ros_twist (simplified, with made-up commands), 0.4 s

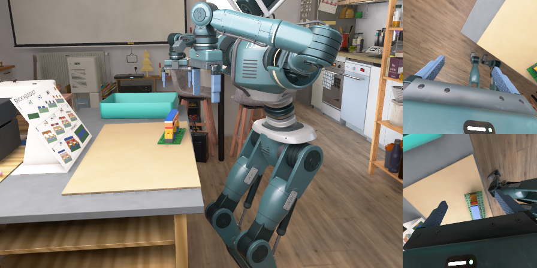R 208 -458 211, 1 0 -100, -87 48 -1, 110. L 402 272 302, 1 -1 -100, 0 -100 1, 110. Base. Camera 826 1175 487, -40 -87 -29, -91 42 -2

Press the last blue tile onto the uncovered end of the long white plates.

finished: true
